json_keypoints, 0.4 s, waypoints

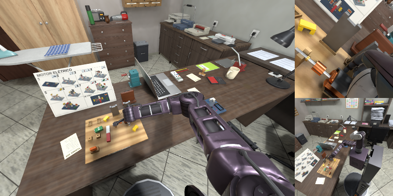R 511 25 47, 0 0 -100, 98 18 0, 43, tips 13 1 105, 13 77 105, 5 37 61, -8 34 56, -18 33 50. Base. Head -13 46. Camera 130 -19 613, 68 -15 -72, -22 -98 0
{"arm": {"points": [510.8, 24.8, 166.5, 479.9, 18.9, 46.5, 542.1, 30.1, 46.6], "thumb": [12.9, 1.0, 104.5], "index": [12.8, 77.1, 105.4], "middle": [5.1, 36.6, 61.4], "ring": [-8.3, 33.9, 55.5], "little": [-17.7, 33.0, 50.1]}, "base": [0.0, 0.0, 0.000], "head": [-0.219, 0.799]}

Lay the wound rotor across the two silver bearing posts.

{"arm": {"points": [511.0, 25.2, 165.2, 483.6, 19.9, 45.2, 538.6, 29.8, 45.2], "thumb": [12.9, 6.0, 104.5], "index": [12.8, 72.0, 105.4], "middle": [4.9, 36.5, 61.9], "ring": [-8.4, 34.0, 55.0], "little": [-17.4, 32.9, 50.1]}, "base": [0.0, -0.1, 0.000]}
